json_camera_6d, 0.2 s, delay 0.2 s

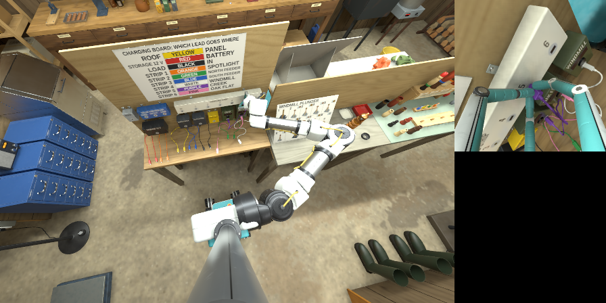R 111 -329 995, -13 -38 91, 13 91 40, 5, tips 0 2 191, 13 3 197, -11 5 197. Base. Camera 1048, -1 -38 -93
{"arm": {"position": [0.111, -0.329, 0.995], "rotation": [0.983, -0.173, 0.068, 0.132, 0.908, 0.398], "gripper": 0.005, "thumb": [0.000, 0.002, 0.191], "index": [0.013, 0.003, 0.197], "middle": [-0.011, 0.005, 0.197]}, "base": [0.000, 0.000, 0.000]}

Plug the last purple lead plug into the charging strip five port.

{"arm": {"position": [0.110, -0.328, 0.996], "rotation": [0.982, -0.174, 0.070, 0.132, 0.906, 0.402], "gripper": 0.006, "thumb": [0.000, 0.001, 0.191], "index": [0.014, 0.004, 0.197], "middle": [-0.012, 0.006, 0.197]}, "base": [0.000, 0.000, 0.000]}
